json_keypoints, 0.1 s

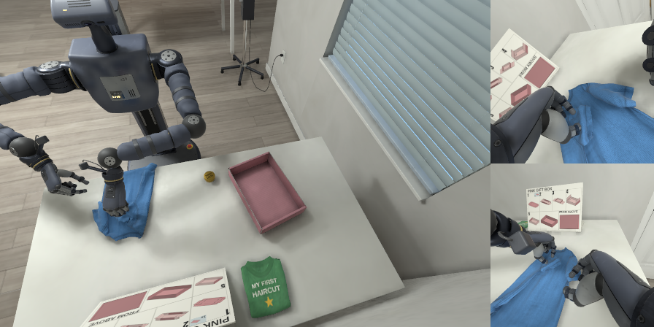R 498 -172 881, 6 67 -74, 100 -6 3, 10, tips 15 29 124, 16 64 125, 7 44 74, -10 40 66, -22 39 59. L 600 -54 830, 5 5 -100, -95 30 -3, 9, tips 14 -29 124, 15 -64 125, 7 -43 74, -10 -40 66, -22 -39 60. Base. Camera 1004 294 1677, -50 17 -85, 24 97 5
{"right": {"points": [490.1, -252.6, 970.0, 483.1, -171.6, 880.5, 512.5, -173.4, 881.4], "thumb": [15.2, 29.4, 124.2], "index": [15.6, 64.2, 124.9], "middle": [6.7, 43.5, 74.4], "ring": [-9.6, 39.9, 65.7], "little": [-21.7, 39.2, 59.5]}, "left": {"points": [593.4, -60.1, 949.5, 585.9, -49.2, 829.3, 613.7, -58.0, 830.3], "thumb": [14.4, -29.2, 124.0], "index": [15.3, -63.8, 125.4], "middle": [6.6, -43.0, 73.7], "ring": [-10.2, -40.0, 66.1], "little": [-21.8, -38.7, 60.1]}, "base": [0.0, 0.0, 0.000]}

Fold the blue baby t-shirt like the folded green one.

{"right": {"points": [490.1, -252.3, 970.2, 483.3, -171.3, 880.7, 512.5, -173.2, 881.5], "thumb": [15.3, 28.6, 124.2], "index": [15.6, 64.0, 124.9], "middle": [6.7, 43.6, 74.5], "ring": [-9.7, 40.1, 65.4], "little": [-21.6, 39.2, 59.6]}, "left": {"points": [592.6, -60.2, 953.1, 584.8, -49.3, 832.9, 612.9, -58.2, 833.9], "thumb": [15.1, -28.5, 123.9], "index": [14.9, -64.5, 125.2], "middle": [6.5, -43.4, 73.7], "ring": [-10.2, -39.9, 66.2], "little": [-21.5, -38.7, 60.1]}, "base": [-0.1, 0.0, 0.000]}
